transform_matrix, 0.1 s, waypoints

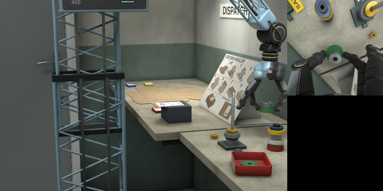R 424 641 130, 0 -2 -100, -50 -87 1, 49, tips 0 -39 175, 30 101 174, 0 34 177, -30 95 176. Base. Camera 1917 -150 511, -96 20 -20, 20 98 -1
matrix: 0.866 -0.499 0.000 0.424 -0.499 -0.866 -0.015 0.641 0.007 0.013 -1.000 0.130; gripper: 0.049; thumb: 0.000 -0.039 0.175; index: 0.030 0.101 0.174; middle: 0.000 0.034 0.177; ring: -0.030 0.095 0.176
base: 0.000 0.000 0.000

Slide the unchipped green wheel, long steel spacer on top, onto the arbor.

matrix: 0.837 -0.547 -0.010 0.446 -0.547 -0.837 -0.016 0.592 0.000 0.019 -1.000 0.180; gripper: 0.036; thumb: 0.000 -0.016 0.169; middle: 0.000 0.004 0.167
base: 0.001 0.000 0.000
